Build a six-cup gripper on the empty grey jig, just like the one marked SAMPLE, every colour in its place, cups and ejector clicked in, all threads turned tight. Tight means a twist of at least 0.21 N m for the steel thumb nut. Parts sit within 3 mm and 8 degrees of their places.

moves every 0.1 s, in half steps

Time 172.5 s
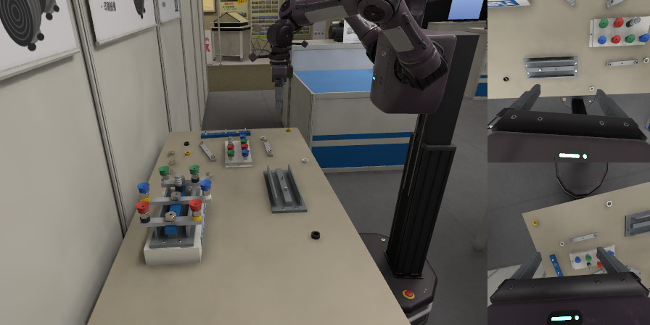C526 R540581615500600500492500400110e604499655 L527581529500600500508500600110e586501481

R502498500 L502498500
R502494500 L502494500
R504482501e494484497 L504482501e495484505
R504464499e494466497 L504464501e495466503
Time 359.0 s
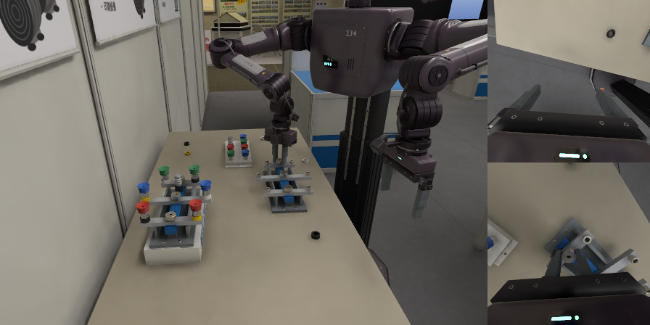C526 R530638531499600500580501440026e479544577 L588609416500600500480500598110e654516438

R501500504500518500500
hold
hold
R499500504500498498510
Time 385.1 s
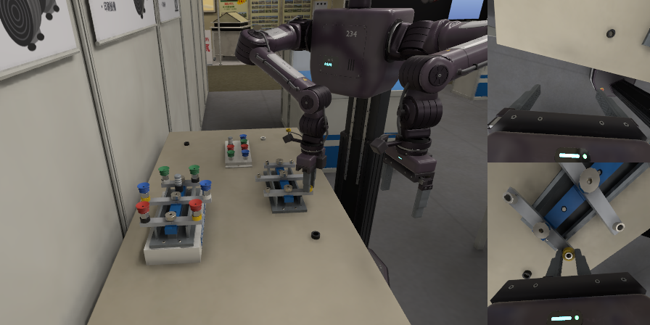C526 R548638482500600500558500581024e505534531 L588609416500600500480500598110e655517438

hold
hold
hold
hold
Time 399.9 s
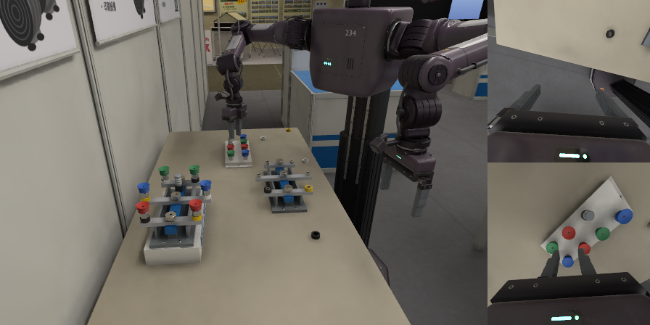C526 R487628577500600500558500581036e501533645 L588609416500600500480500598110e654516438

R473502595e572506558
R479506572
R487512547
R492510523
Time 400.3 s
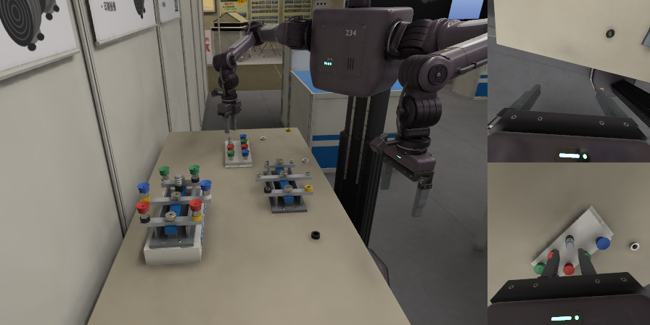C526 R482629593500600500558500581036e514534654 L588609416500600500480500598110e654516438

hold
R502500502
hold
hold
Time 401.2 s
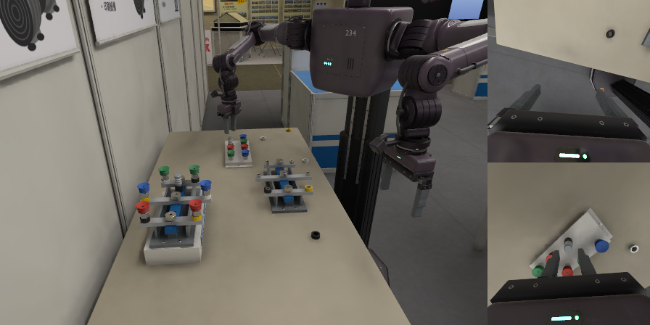C526 R481630594500600500558500581036e514534654 L588609416500600500480500598110e654516438

hold
R502514500
R500532498
R500542498
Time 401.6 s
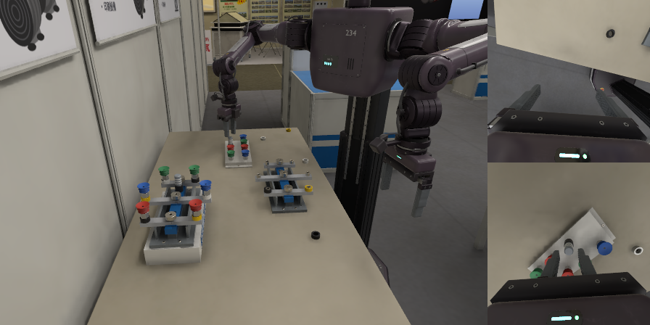C526 R481634594500600500558500581036e512534653 L588609416500600500480500598110e654516438

R502544500
R502534500498500500500
R502522502
R502510502
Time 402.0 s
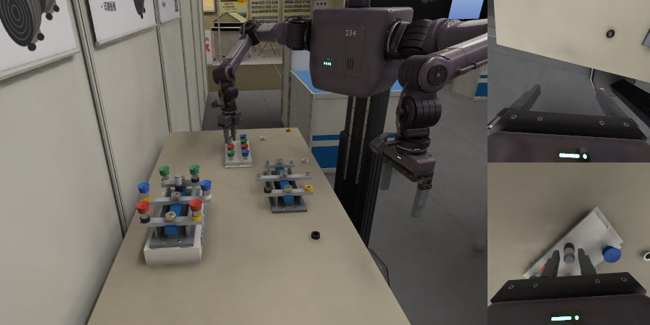C526 R481642594500600500558500581036e508533651 L588609416500600500480500598110e654516438

R502502500
hold
hold
R502498500500500500464
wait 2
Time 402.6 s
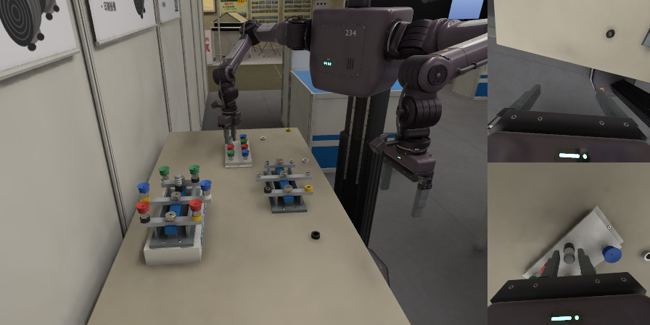C526 R481642593500600500558500581027e508533651 L588609416500600500480500598110e654516438

hold
hold
hold
R502496502
R502484500
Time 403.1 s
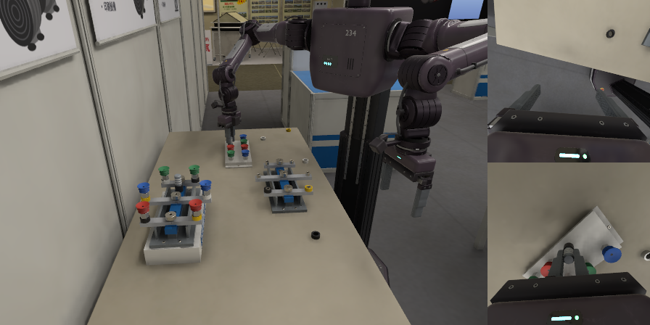C526 R481642593500600500558500581018e508533651 L588609416500600500480500598110e654516438

R505468495
R518448476
R533436454
R549446429
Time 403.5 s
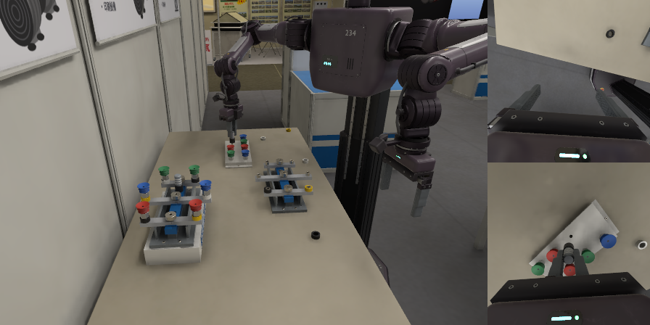C526 R485632588500600500558500581018e510533651 L588609416500600500480500598110e654516438

R563464408
R568476401
R570482399
R570484399e408486377
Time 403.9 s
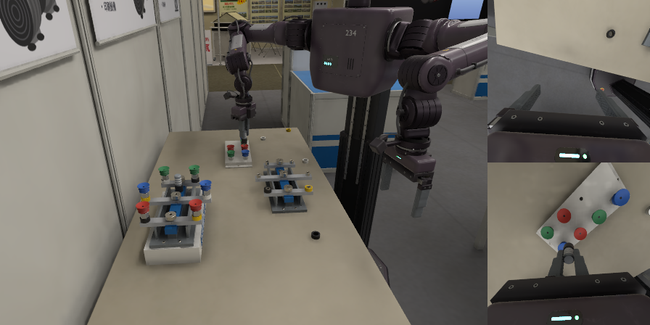C526 R499626567500600500558500582018e492532636 L588609416500600500480500598110e654516438

R570484399e414482357
R570482401e434482346
R572482402e454490337
R570484399e474480338
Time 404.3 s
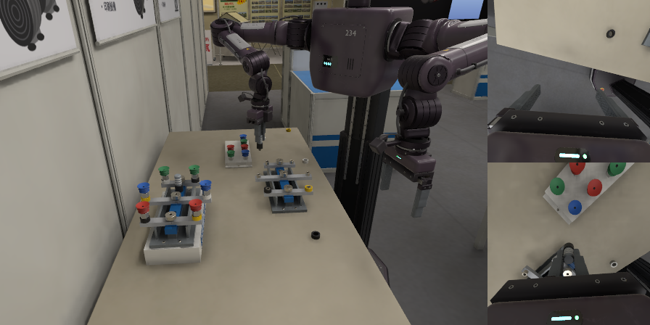C526 R514622544500600500558500581018e478528602 L588609416500600500480500598110e654516438

R570486401e496472338
R562488412e511474362
R551494429e521474390
R536502453e519484426
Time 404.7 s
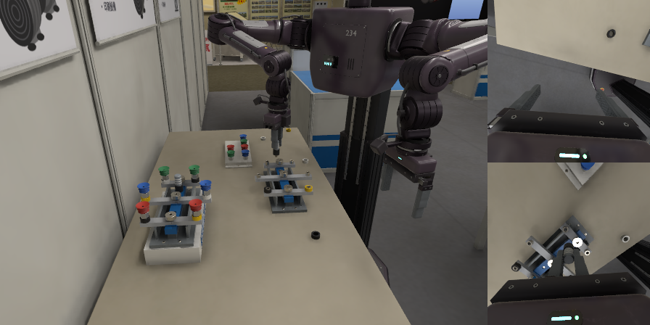C526 R527620524500600500558500581018e479522572 L588609415500600500480500598110e655516438

R520508475e515500456
R509508491
hold
hold
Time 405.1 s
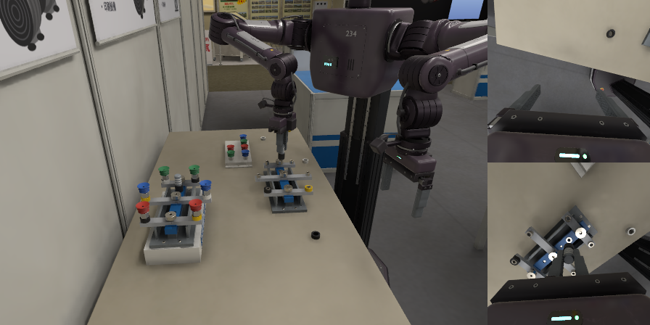C526 R530622521500600500558500581018e481522566 L588609416500600500480500598110e655517438

hold
hold
hold
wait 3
R499498504
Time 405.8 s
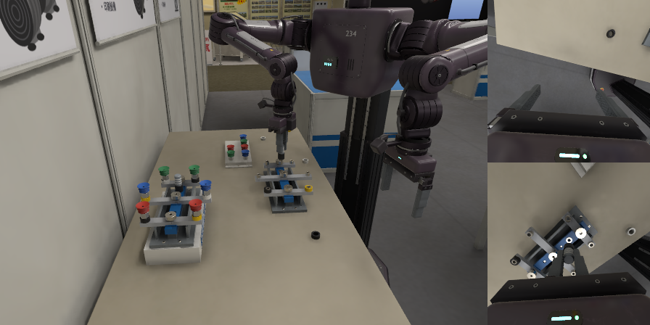C526 R530622521500600500558500581018e481522566 L588609416500600500480500598110e655517438

hold
hold
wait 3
R502512502
R502526502
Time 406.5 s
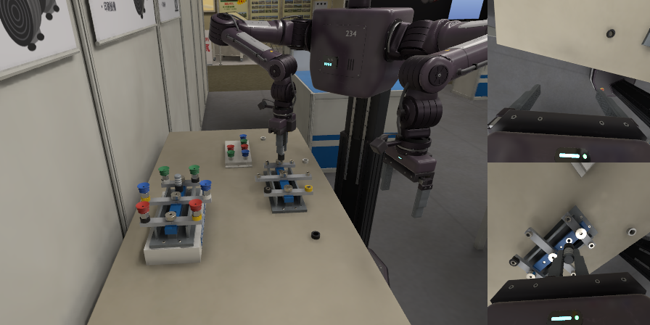C526 R530623521500600500558500581018e481523566 L588609416500600500480500598110e655517438

R502536502
R502540502500500500500
R502532502
R502522502
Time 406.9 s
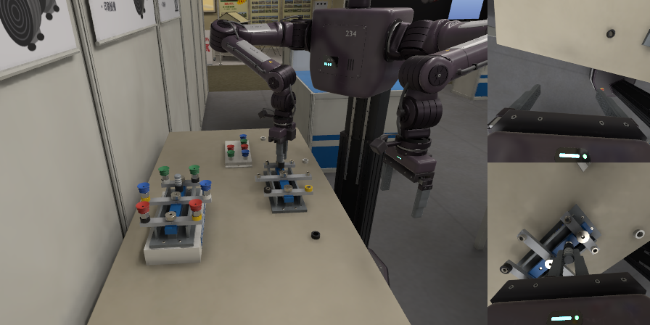C526 R530631521500600500558500581018e481528564 L588609416500600500480500598110e655517438

R502516502
R501512504
hold
hold
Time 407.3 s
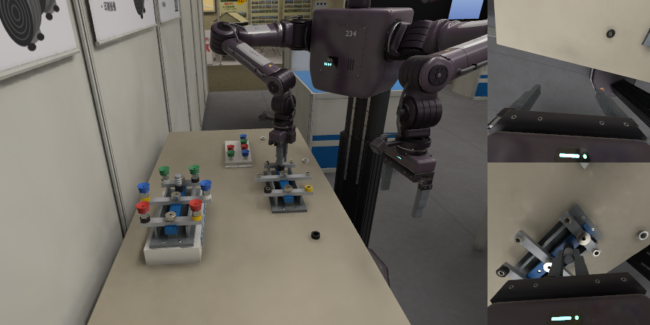C526 R530633521500600500558500581018e481530563 L588609416500600500480500598110e655517438

hold
R500504502
R500508502
R500510502
R500516502
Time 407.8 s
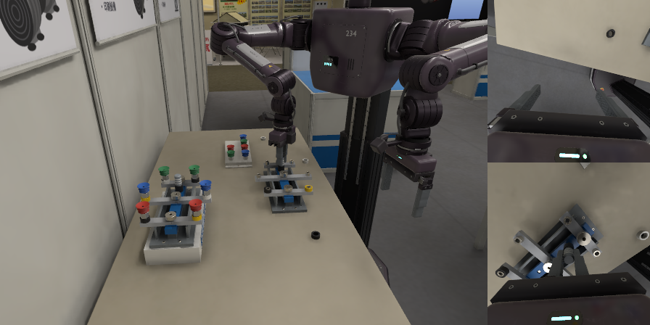C526 R530634521500600500558500582018e481530563 L588609416500600500480500598110e655516438

R500518502
R500520502
hold
hold
R502512502
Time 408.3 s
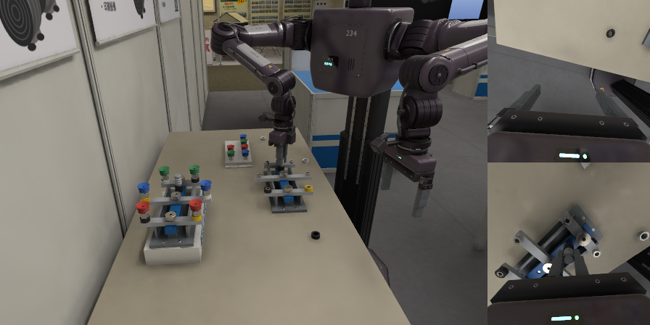C526 R530634521500600500558500582018e481531563 L588609416500600500480500598110e654516438

R502504502
R502500502
R502496500
hold
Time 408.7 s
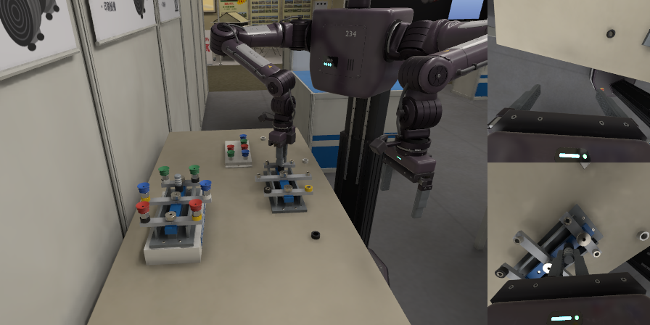C526 R530634521500600500558500582018e481531563 L588609416500600500480500598110e654517438

hold
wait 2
R502498502500500500528
hold
hold
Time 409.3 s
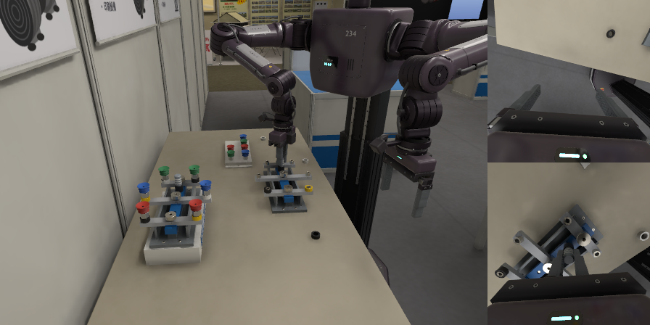C526 R530634521500600500558500582022e481531563 L588609416500600500480500598110e655517438

hold
R500500502
hold
R499498504
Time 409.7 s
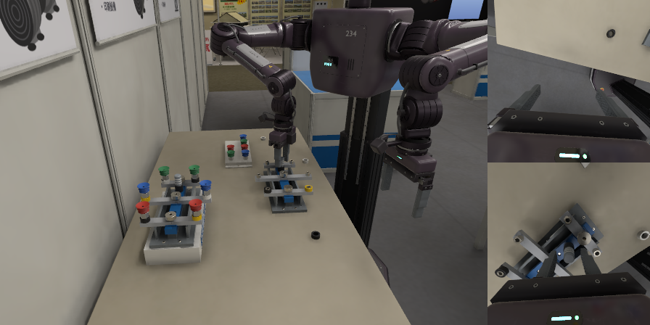C526 R531634520500600500558500582046e481531563 L588609416500600500480500598110e655517438

R499494504
R495484507e497486504
R487476516e493478519
R470474540e482476554 Le494498499
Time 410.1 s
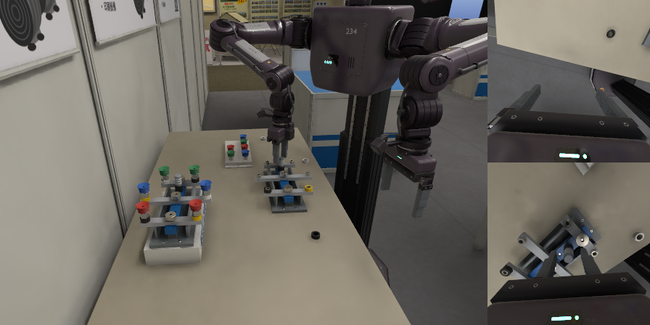C526 R528630523500600500558500582046e480528565 L588609415500600500480500598110e654515438

R450480565e478482592
R435490583e480484620
R427500592
R427506594e504514646
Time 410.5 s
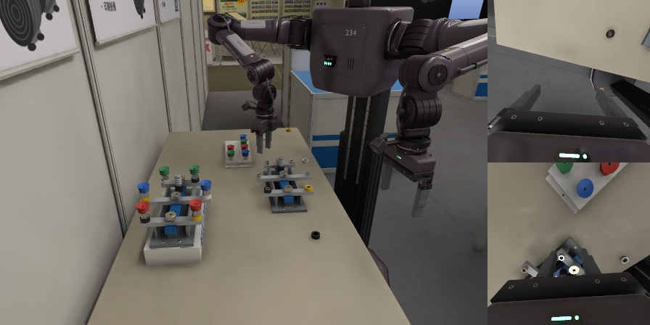C526 R514629541500600500558500582046e477524591 L588609416500600500480500598110e654516438

R425506592e521520655
R425506594e537522645
R425506594e554522638
R425508592
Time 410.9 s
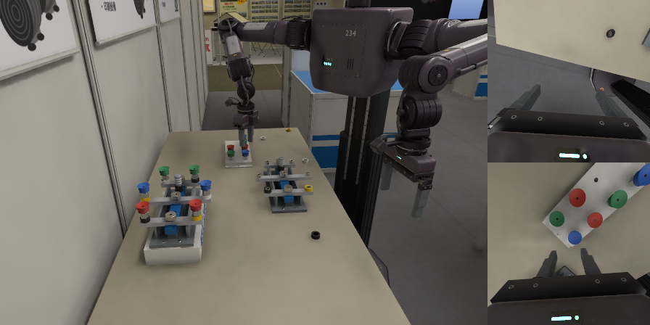C526 R497630561500600500558500582046e485530624 L588609416500600500480500598110e654516438

R428508590
R438510577
R450512563
R465514543
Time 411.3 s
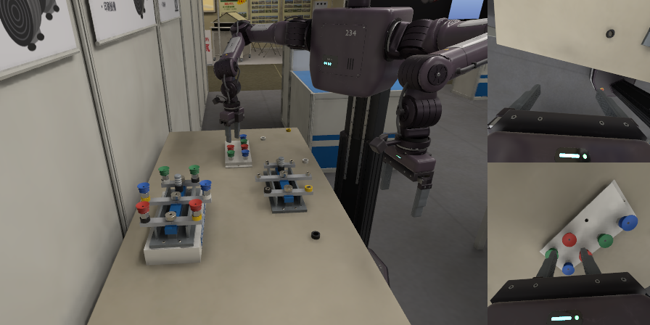C526 R484633577500600500558500582046e498533641 L588609416500600500480500598110e654516438

R480514525
R492510513
hold
hold
hold
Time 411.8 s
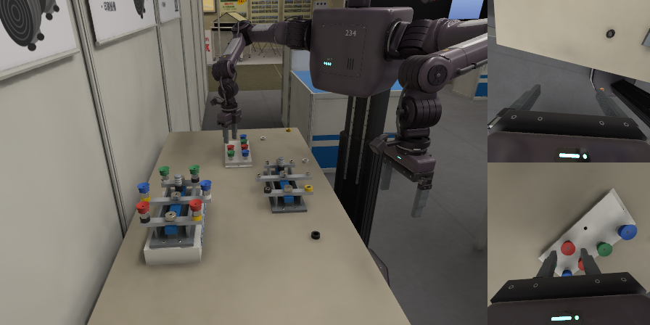C526 R482635579500600500558500582046e499533643 L588609416500600500480500598110e654516438

hold
hold
R502498498
hold
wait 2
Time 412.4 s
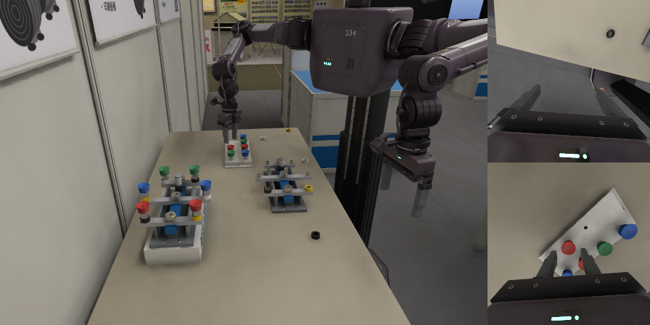C526 R482635579500600500558500582046e499533643 L588609416500600500480500598110e654516438

R502516500
R500532498498500500500
R500542500
R502544500
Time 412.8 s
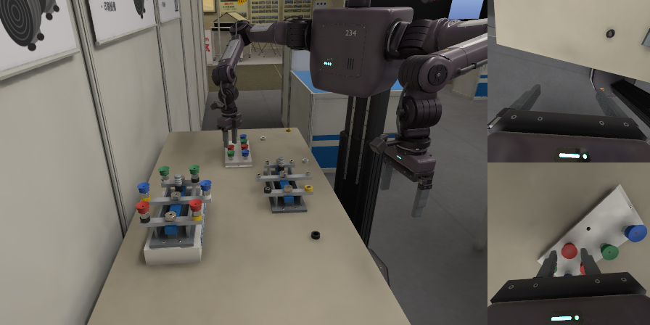C526 R482641578500600500558500582046e497533641 L588609416500600500480500598110e654516438

R502536500
R502524502
hold
hold
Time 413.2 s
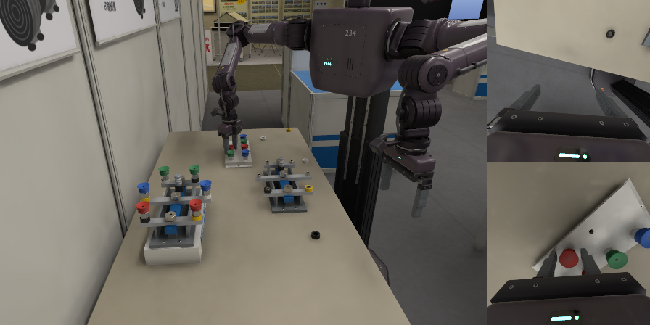C526 R482647578500600500558500582046e494533638 L588609416500600500480500598110e654516438

R500498500
hold
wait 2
R502498502500500500460
R502498502500500500460
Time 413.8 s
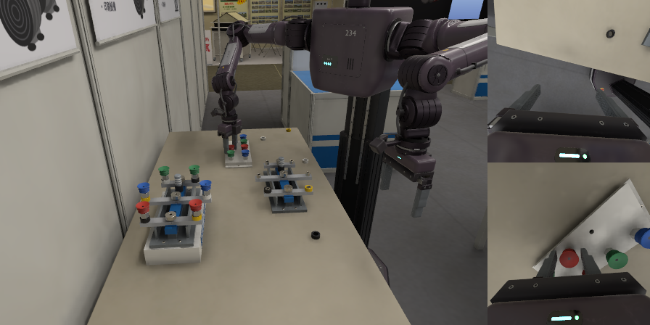C526 R482647578500600500558500582046e494533638 L588609416500600500480500598110e654516438

R502500500500500500460
R502500500
R502500500500500500467
hold
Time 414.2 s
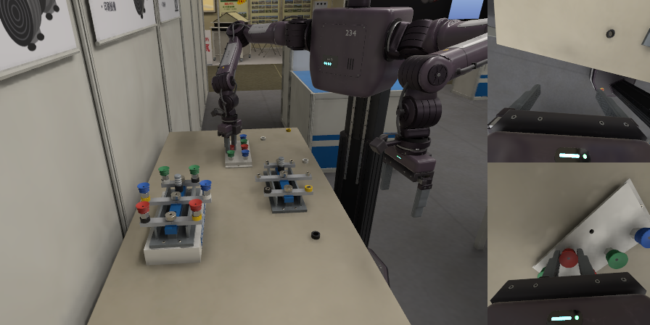C526 R482647578500600500558500582032e494533638 L588609416500600500480500598110e654516438

R502490500
R502474500
R512454486
R528438462
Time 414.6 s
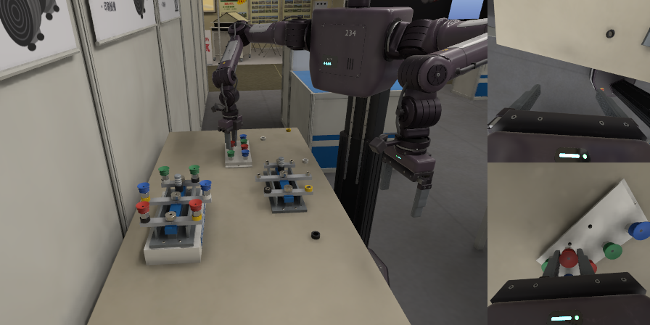C526 R484639576500600499558500582032e496533640 L588609416500600500480500598110e654516438

R546440436
R562456414
R570472401
R572480400
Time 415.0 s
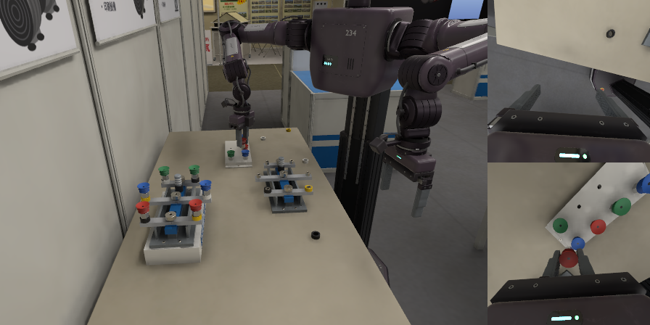C526 R497631556500600500558500582032e486532626 L588609416500600500480500598110e654516438

R572482400
R574484402
R574484400
R572482400e488490351
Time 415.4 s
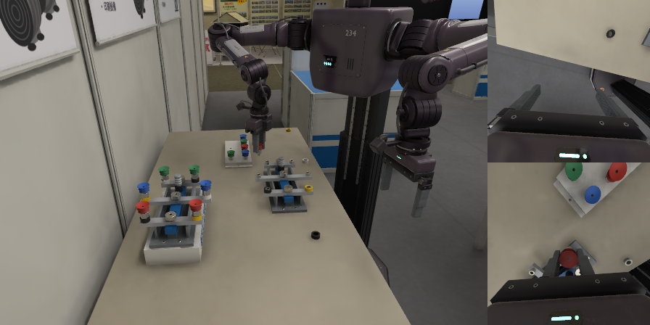C526 R513627534500600500558500582032e477532596 L588609416500600500480500598110e654516438

R572482400e505480349
R572482400e522470354
R572482400e537476362
R570482401500500500500e547486376
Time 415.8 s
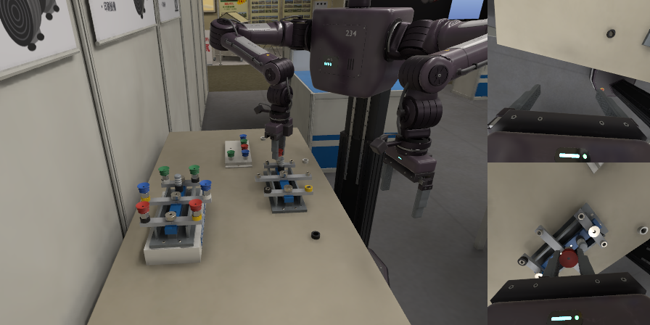C526 R528624511500600501558500582032e481527564 L588609415500600500480500598110e654516438

R572484402e558476383
R570484401e569476391
R564486409e566488411
R558490422e566484427
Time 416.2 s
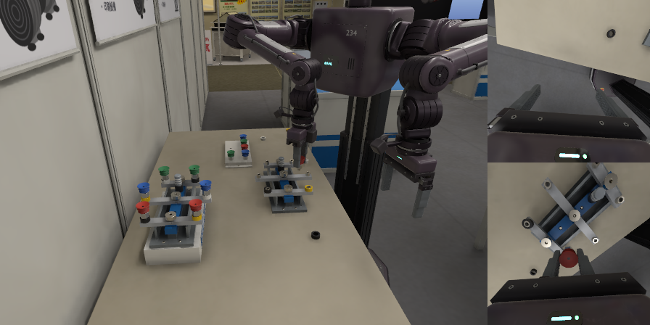C526 R543621490500600501558499582032e495523540 L588609415500600500480500598110e654516438

R544498440e557488444
R528506462e538500465
R515508482
hold
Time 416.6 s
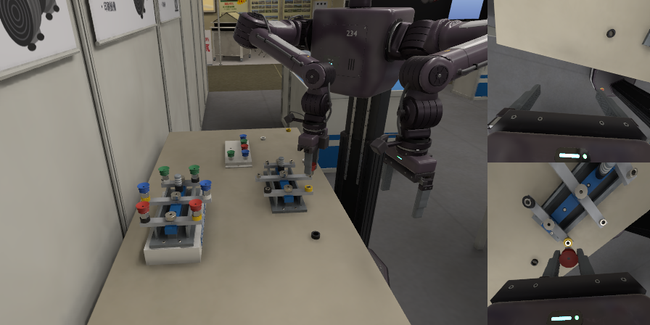C526 R549622482500600501558499582032e504522532 L588609416500600500480500598110e654516438

hold
hold
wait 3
R499500504
hold
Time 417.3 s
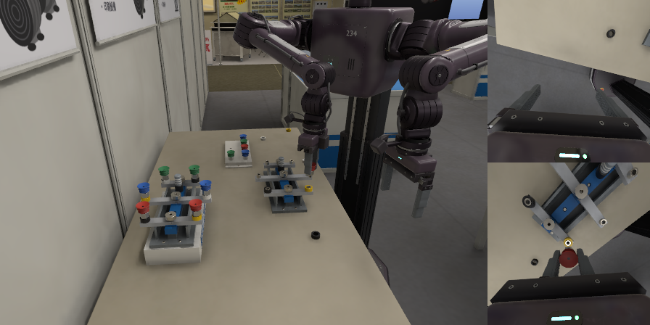C526 R549622482500600500558500582032e504522532 L588609416500600500480500598110e654516438

hold
hold
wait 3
R500508502
R500520502
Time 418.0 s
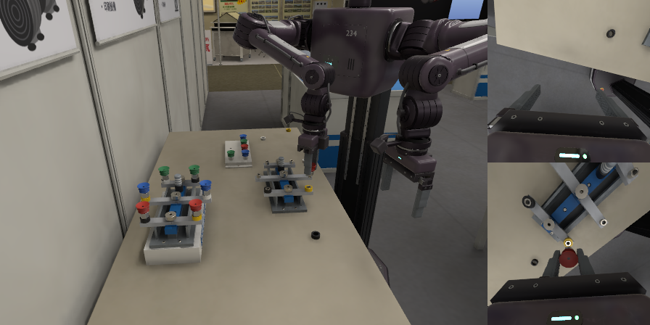C526 R549623482500600500558500582032e504522532 L588609416500600500480500598110e654516438

R500530502
R500534502
R500528502
R500518502
